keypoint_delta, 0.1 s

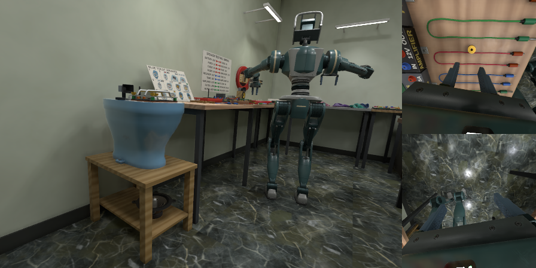R 1177 -177 1934, 0 100 -1, 96 0 -27, 110. L 602 -61 2326, 0 100 -1, 66 0 -75, 43. Base. Camera 846, 1 18 98, 100 -5 0

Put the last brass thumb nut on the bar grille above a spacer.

R500500500500500500500500500 L514512506505500505494500494 B500500500
